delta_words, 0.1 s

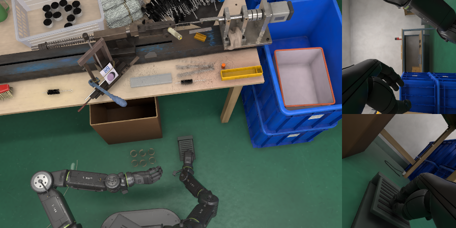R 20 1937 431, 4 87 49, 8 -49 87, 0, tips 13 40 103, 21 43 106, 5 44 105, -8 35 51, -18 34 46. L -122 1417 236, 59 51 63, -80 44 41, 26, tips 13 -20 104, 18 -58 105, 3 -59 106, -10 -59 102, -23 -61 92. Base. Camera 1983, -4 94 34, 100 4 0

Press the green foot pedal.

R down 11 near 1 tipaway 0t505528481i494482491m499483490r500500500l501499500 L down 1 away 1 open 1t499501500i500500500m500500500 B500500500
